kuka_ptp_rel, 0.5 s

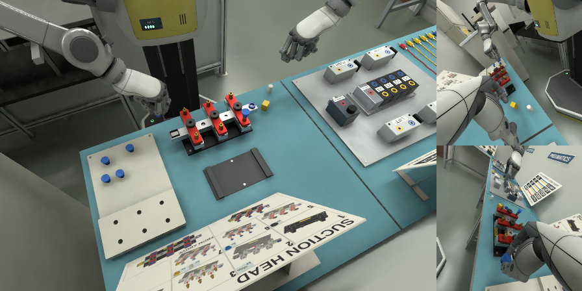R joints 122 67 -129 144 54 -17 50, 450 -78 110, 1 0 -100, 34 94 0, 7, tips 16 34 133, 17 66 135, 7 48 68, -11 47 60. L joints -2 90 25 133 126 -76 -34, 393 353 152, 0 0 -100, -18 98 0, 28, tips 15 -20 122, 16 -82 123, 7 -47 80, -11 -43 71. Torso joints 629. Base. Camera 911 -21 642, -50 13 -86, 25 97 0

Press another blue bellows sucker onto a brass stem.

R: PTP_REL {A1 4.29, A2 -15.74, A3 6.47, A4 -2.54, A5 -12.63, A6 -3.13, A7 28.49}
R: GRIP(0.0)
L: PTP_REL {A1 0.06, A2 0.06, A3 0.10, A4 0.01, A5 0.10, A6 -0.04, A7 0.08}
L: GRIP(28.2)
